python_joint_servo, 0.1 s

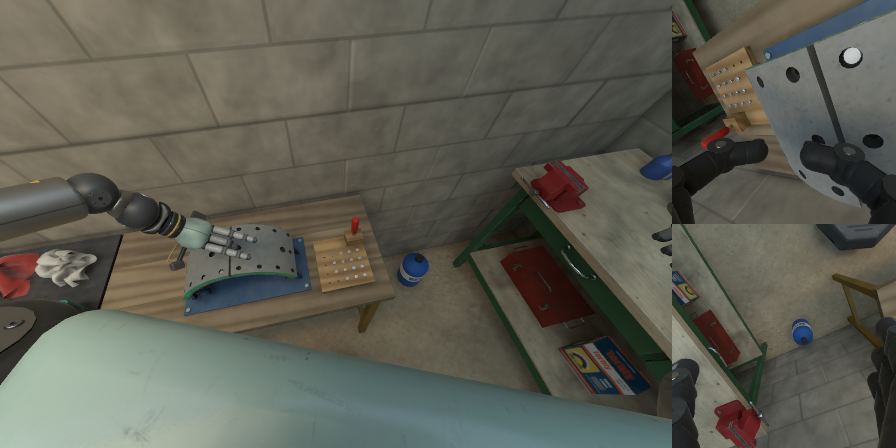R joints 134 -12 93 115 74 41 72, 358 -490 1360, 0 0 -100, 0 100 0, 126, tips 0 -75 145, 23 74 147, 0 74 147, -23 74 147. L joints 53 90 -81 113 -44 17 16, 389 357 1045, 14 -54 -83, 14 84 -52, 21, tips 0 20 129, 23 -103 129, 0 -18 131, -23 -103 129. Torso joints 937. Base. Head 10 56. Camera 123 14 1651, 55 10 -83, 17 -98 0
right.servo_j([2.331, -0.203, 1.630, 2.015, 1.299, 0.708, 1.252])
right.gripper.move(0.126)
right.move_thumb(0.000, -0.075, 0.145)
right.move_index(0.023, 0.074, 0.147)
right.move_middle(0.000, 0.074, 0.147)
right.move_ring(-0.023, 0.074, 0.147)
left.servo_j([0.932, 1.579, -1.420, 1.980, -0.772, 0.296, 0.276])
left.gripper.move(0.021)
left.move_thumb(0.000, 0.020, 0.129)
left.move_index(0.023, -0.103, 0.129)
left.move_middle(0.000, -0.018, 0.131)
left.move_ring(-0.023, -0.103, 0.129)
torso.move(0.937)
base.move(0.000, 0.000, 0.000)
head.move(0.174, 0.978)

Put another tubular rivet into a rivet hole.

left.servo_j([0.958, 1.400, -1.375, 2.057, -0.908, 0.049, 0.394])
left.move_middle(0.000, -0.019, 0.131)
head.move(0.172, 0.978)
